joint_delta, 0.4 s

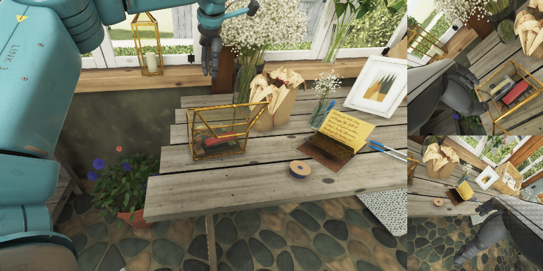R joints 142 36 -80 108 -85 100 -108, 461 -129 1179, 0 0 -100, 100 0 0, 96, tips 15 -12 123, 21 106 124, 4 106 125. L joints 144 37 -123 69 95 -88 73, 623 356 1087, -11 -13 -99, -64 -75 17, 44, tips 15 -17 124, 21 -76 125, 4 -76 125. Torso joints 201. Camera 183 52 1266, 62 47 -62, 60 -80 0

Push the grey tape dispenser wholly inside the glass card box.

done
